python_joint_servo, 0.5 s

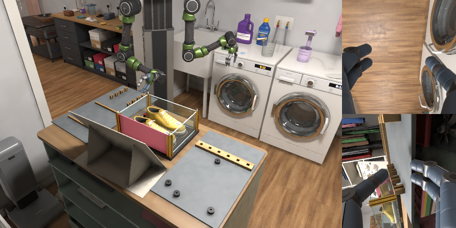R joints -50 -20 96 -114 -102 -79, 387 -218 891, 66 -71 -25, -17 18 -97, 32, tips 0 -25 145, 12 25 146, -12 24 147. L joints 77 -7 127 -28 -90 -140, 110 577 902, 0 0 -100, -57 82 0, 81, tips 0 50 146, 12 -48 147, -12 -49 147. Torso joints 623. Base. Camera 2020 -344 1748, -82 17 -55, 21 98 0
right.servo_j([-0.865, -0.352, 1.668, -1.983, -1.782, -1.387])
right.gripper.move(0.032)
right.move_thumb(0.000, -0.025, 0.145)
right.move_index(0.012, 0.025, 0.146)
right.move_middle(-0.012, 0.024, 0.147)
left.servo_j([1.338, -0.130, 2.220, -0.497, -1.575, -2.440])
left.gripper.move(0.081)
left.move_thumb(0.000, 0.050, 0.146)
left.move_index(0.012, -0.048, 0.147)
left.move_middle(-0.012, -0.049, 0.147)
torso.move(0.623)
base.move(0.000, 0.000, 0.000)

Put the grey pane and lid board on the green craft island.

right.servo_j([-0.688, -0.356, 1.668, -2.021, -1.626, -1.311])
right.move_index(0.012, 0.025, 0.147)
left.servo_j([1.337, -0.131, 2.221, -0.498, -1.576, -2.440])
left.gripper.move(0.082)
left.move_thumb(0.000, 0.051, 0.145)
left.move_index(0.012, -0.049, 0.147)
